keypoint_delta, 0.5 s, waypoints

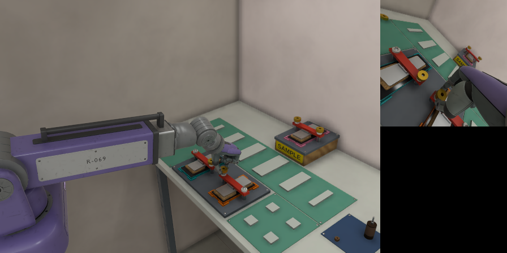R 65 697 914, -2 100 -1, 71 2 71, 4, tips 16 29 122, 16 65 123, 7 32 70, -8 29 64, -17 31 57. Base. Camera 766, -3 50 87, 100 7 0

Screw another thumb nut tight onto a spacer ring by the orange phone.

R498500500504500507503499494t502513496i502488498m500500500r499500498l501500501 B500500500
